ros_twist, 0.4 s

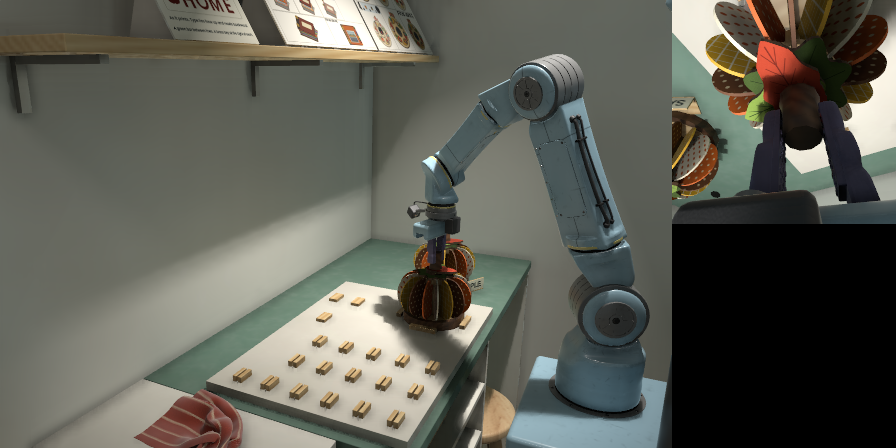R 418 -139 170, 0 0 -100, 28 96 0, 23. Base. Camera 47 1084 581, 45 -86 -26, -89 -46 0

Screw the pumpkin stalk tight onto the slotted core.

twist: {linear: {x: -0.009, y: 0.004, z: 0.000}, angular: {x: 0.00, y: 0.00, z: -0.76}}
gripper: {position: 0.013}
cmd_vel: {linear: {x: 0.000, y: 0.000}, angular: {z: 0.000}}
